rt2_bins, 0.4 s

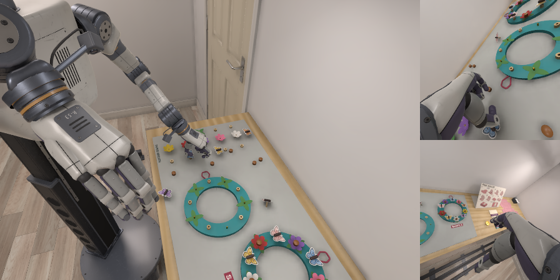R 450 -221 506, 0 0 -100, 98 -21 0, 96, tips 15 -12 123, 21 106 124, 4 106 125, -13 107 122, -28 104 102. L 391 247 65, 0 0 -100, -99 -11 0, 23, tips 16 -20 106, 17 -73 108, 7 -44 74, -10 -40 66, -22 -39 60. Base. Camera 649 -390 800, -22 70 -68, 95 30 0

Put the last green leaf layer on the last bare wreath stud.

0 128 128 128 128 128 128 0 128 128 128 128 128 128 128 128 128 128 128 128 128 128 128 105 197 128 128 128 169 194 128 128 128 128 128 128 128 128 128 128 128 128 128 128 128 128 128 128
